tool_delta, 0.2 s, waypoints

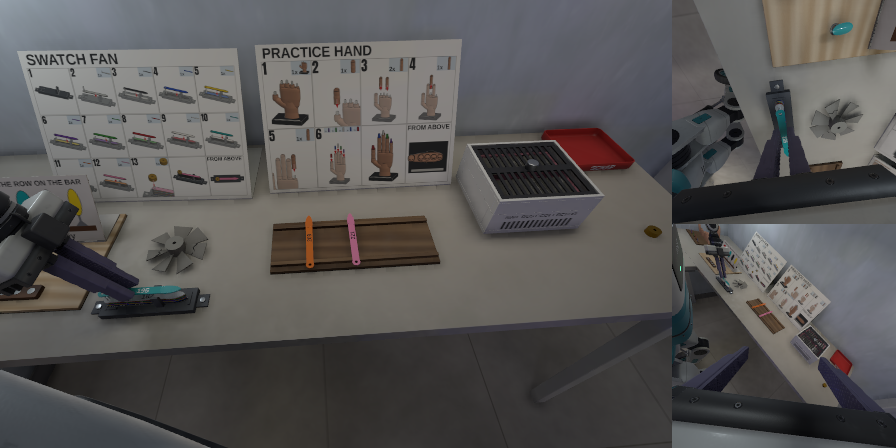R 414 95 35, -37 64 68, 69 -29 66, 128. L -336 458 268, 43 90 3, -8 0 100, 12. Base. Head 17 49. Camera 517, 0 75 66, 100 0 0

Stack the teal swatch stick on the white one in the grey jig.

R500500500 L502499503500500500497 B500500500
